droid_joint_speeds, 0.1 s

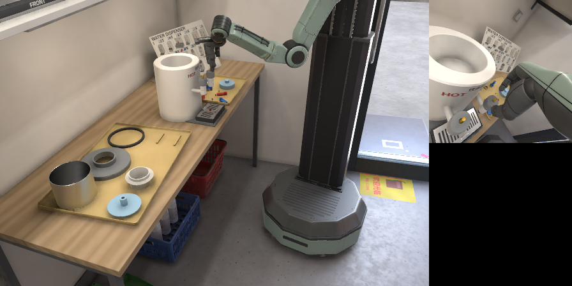R joints 48 19 102 -49 -111 66, 300 -477 1048, -10 -10 -99, -73 -67 14, 28, tips 18 24 149, 20 89 150, 8 53 85, -13 48 77. Torso joints 772. Base. Camera 1676 371 1683, -71 -44 -55, -50 86 -4

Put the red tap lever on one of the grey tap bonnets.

[0.00, 0.01, 0.01, 0.00, -0.01, -0.01, 0.77, 0.000, 0.000, 0.000, 0.000, 0.000, 0.000, 0.002, -0.002, 0.014, 0.000, 0.000, 0.000, 0.000, 0.000, 0.000, 0.00]
